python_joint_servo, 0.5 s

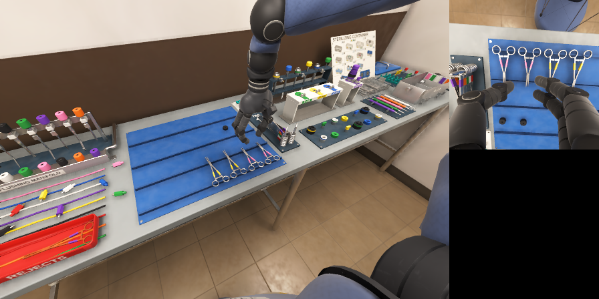R joints 133 44 -126 128 -69 21 66, 606 -246 117, 0 0 -100, -21 98 0, 38, tips 0 -31 177, 15 30 178, -15 29 178. Torso joints 604. Base. Head -14 44. Camera 135 -26 539, 69 -17 -70, -24 -97 0
arm.servo_j([2.327, 0.765, -2.200, 2.227, -1.205, 0.365, 1.151])
arm.gripper.move(0.038)
arm.move_thumb(0.000, -0.031, 0.177)
arm.move_index(0.015, 0.030, 0.178)
arm.move_middle(-0.015, 0.029, 0.178)
torso.move(0.604)
base.move(0.000, 0.000, 0.000)
head.move(-0.246, 0.770)

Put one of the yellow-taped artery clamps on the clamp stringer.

arm.servo_j([2.241, 0.595, -2.105, 2.312, -1.109, 0.315, 1.411])
torso.move(0.602)
head.move(-0.244, 0.771)
